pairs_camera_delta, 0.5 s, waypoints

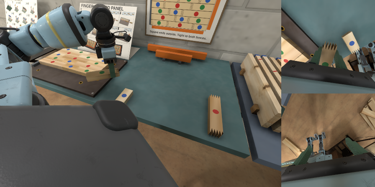R 308 233 -119, 0 72 69, 54 58 -60, 110. L -126 -97 542, 0 72 69, 28 67 -69, 39. Base. Head 57 44. Camera 1243, 0 -72 -69

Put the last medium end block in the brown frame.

R: position x=+0 y=+0 z=+0 rotation rx=+0.0 ry=+0.0 rz=+0.0 | L: position x=-172 y=-35 z=+43 rotation rx=+0.2 ry=+11.9 rz=+12.3 grip=-6
